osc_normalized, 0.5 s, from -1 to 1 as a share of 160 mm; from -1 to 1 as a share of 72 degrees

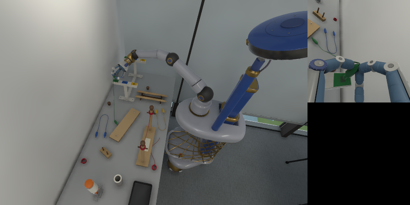R 753 -45 264, 47 81 -33, 88 -42 22, 10, tips 0 -19 133, 5 5 132, -10 7 131. Base. Camera 308 847 1175, 8 -62 -78, -98 -19 5

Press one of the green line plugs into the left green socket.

[0.000, 0.000, 0.000, 0.000, 0.000, 0.000, 1.00, 0.000, 0.000, 0.000, 0.000, 0.000, 0.000, 0.000, 0.000, 0.000, 0.000, 0.000, 0.000]
